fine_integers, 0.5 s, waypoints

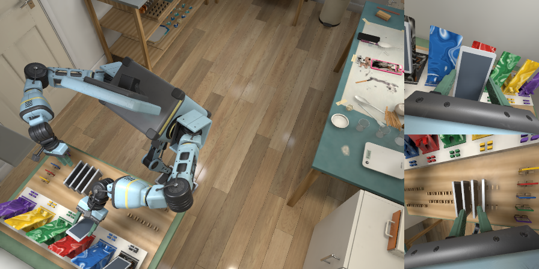R 482 -147 172, 6 32 -95, 36 -89 -27, 25. L 630 151 193, 76 -5 -65, 11 -97 20, 67. Base. Camera 552 723 1417, -40 -32 -86, -62 79 -1
48222,-14679,17238,-27844,-5112,-1704,2549,62993,15087,19254,27218,2766,12459,6718,0,0,0

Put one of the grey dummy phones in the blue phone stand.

44779,-16262,13137,-30918,-3572,-166,2549,66021,22823,17203,28668,3149,14533,5733,0,5,1
